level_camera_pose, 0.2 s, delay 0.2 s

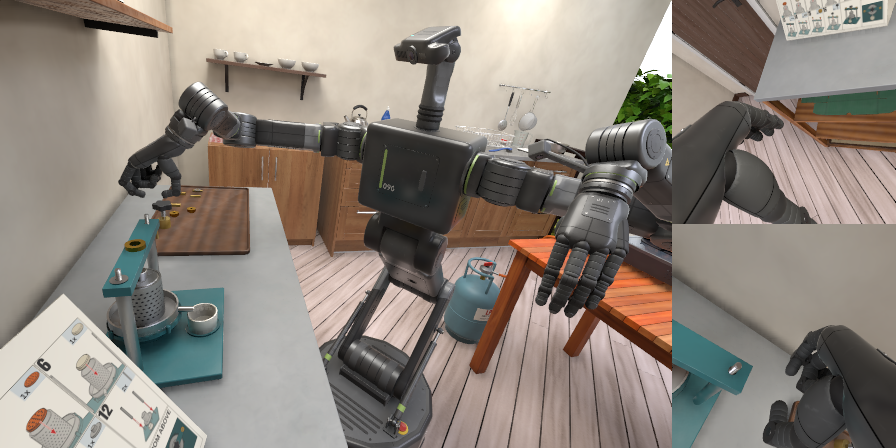R -352 290 644, 0 100 -1, -97 0 -25, 17, tips 17 24 107, 17 69 108, 6 44 74, -10 40 66, -21 39 59. L 354 240 400, 0 100 0, 60 0 80, 96, tips 15 12 123, 21 -106 124, 4 -106 125, -13 -107 122, -28 -104 102. Base. Camera 535, 5 42 91, 99 -13 0
R412573411500600499403500475017t500500500i500500500m500500500r500500500l500500500 L589560350500600500560500580096t500500500i500500500m500500500r500500500l500500500 B500500500

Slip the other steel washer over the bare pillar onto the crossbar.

R405575436500600500400500497017m500500499
